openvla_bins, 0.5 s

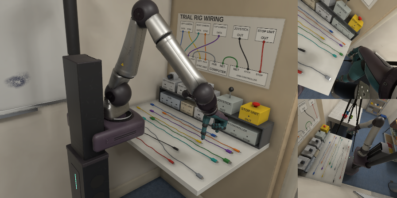R 259 144 977, -5 93 38, 77 -21 60, 55, tips 15 -1 124, 15 94 125, 6 44 74, -10 40 66, -21 39 60. Base. Camera 683, 4 -93 -36

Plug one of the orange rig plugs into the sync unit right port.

109 110 212 143 124 139 62 129 143 113 130 112 114 128 128 128 128 128 128 128 128 128 128 128 128
